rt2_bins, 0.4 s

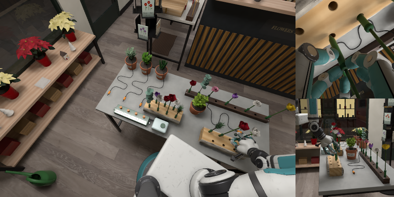R 444 -149 150, 57 22 -79, 77 21 61, 40, tips 0 -28 147, 13 -3 143, 16 23 147, -16 23 147, -11 -3 143. Base. Camera -5 221 994, 39 27 -88, 56 -83 0

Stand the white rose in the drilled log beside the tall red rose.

0 139 129 116 127 126 128 190 128 128 128 128 128 128 128 128 128 128 128 128 128 128 128 128 128 128
